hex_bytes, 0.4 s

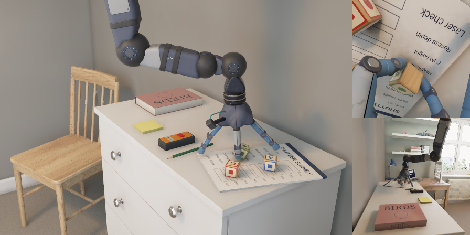R 176 528 1048, 11 99 -1, 11 0 99, 30, tips 0 -22 146, 103 0 138, 0 24 146, -108 0 135. Base. Camera 556, 0 38 93, 100 0 0

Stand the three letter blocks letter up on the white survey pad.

84F8018438048E47FDE66800800800800800800800800800800800800800800800
